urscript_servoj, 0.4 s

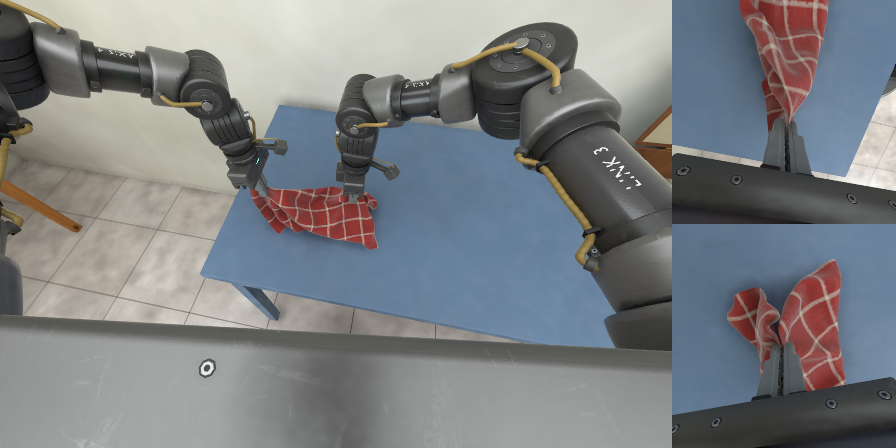R joints 90 -4 -120 73 -61 9 -98, 546 -21 101, 0 0 -100, -100 7 0, 2. L joints 98 29 -121 99 -56 6 62, 524 207 143, -2 -13 -99, -99 13 0, 2. Torso joints 778. Base. Head 3 60. Camera 117 4 697, 50 3 -87, 5 -100 0
servoj([1.5767, -0.0639, -2.0876, 1.2663, -1.0730, 0.1518, -1.7039]) # right
rq_move(250) # right
servoj([1.7039, 0.4999, -2.1111, 1.7237, -0.9731, 0.1094, 1.0797]) # left
rq_move(250) # left
set_torso([0.778])
set_base([0.000, 0.000, 0.0000])
set_head([0.0513, 1.0482])

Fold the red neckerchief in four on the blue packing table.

servoj([1.6518, -0.0144, -2.0419, 1.4075, -1.1235, 0.1582, -1.6572]) # right
rq_move(255) # right
servoj([1.7324, 0.4924, -2.0981, 1.7640, -1.0147, 0.0968, 1.1587]) # left
rq_move(255) # left
